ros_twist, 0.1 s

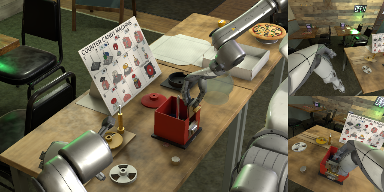R 486 -236 167, -3 37 -93, 100 1 -3, 15, tips 16 34 134, 25 65 135, 6 66 135, -12 65 131. L 443 449 392, 8 -54 -84, -99 -14 0, 104, tips 9 10 133, 25 -112 135, 6 -113 135, -11 -113 131. Base. Camera -109 1046 1092, 45 -71 -54, -85 -53 0

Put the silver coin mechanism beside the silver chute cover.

right_twist: {linear: {x: 0.001, y: 0.000, z: -0.054}, angular: {x: 0.00, y: 0.00, z: 0.00}}
right_gripper: {position: 0.001}
right_thumb: {thumb_x: 0.000, thumb_y: -0.009, thumb_z: 0.010}
right_index: {index_x: 0.000, index_y: 0.000, index_z: 0.000}
right_middle: {middle_x: 0.000, middle_y: 0.000, middle_z: 0.000}
right_ring: {ring_x: 0.000, ring_y: 0.000, ring_z: 0.000}
left_twist: {linear: {x: 0.000, y: 0.000, z: 0.000}, angular: {x: 0.00, y: 0.00, z: 0.00}}
left_gripper: {position: 0.104}
left_thumb: {thumb_x: 0.000, thumb_y: 0.000, thumb_z: 0.000}
left_index: {index_x: 0.000, index_y: 0.000, index_z: 0.000}
left_middle: {middle_x: 0.000, middle_y: 0.000, middle_z: 0.000}
left_ring: {ring_x: 0.000, ring_y: 0.000, ring_z: 0.000}
cmd_vel: {linear: {x: 0.000, y: 0.000}, angular: {z: 0.00}}
